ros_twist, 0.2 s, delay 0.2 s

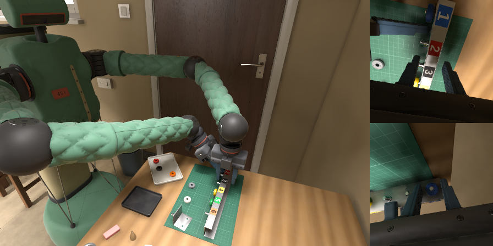R 884 81 25, 70 7 -71, -11 99 0, 35. L 922 9 45, 0 0 -100, 99 11 0, 43. Camera 1055 -538 580, -42 76 -50, 88 48 0

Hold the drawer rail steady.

right_twist: {linear: {x: 0.000, y: 0.000, z: 0.000}, angular: {x: 0.00, y: 0.00, z: 0.00}}
right_gripper: {position: 0.035}
left_twist: {linear: {x: 0.000, y: 0.001, z: 0.002}, angular: {x: 0.00, y: -0.03, z: 0.00}}
left_gripper: {position: 0.000}
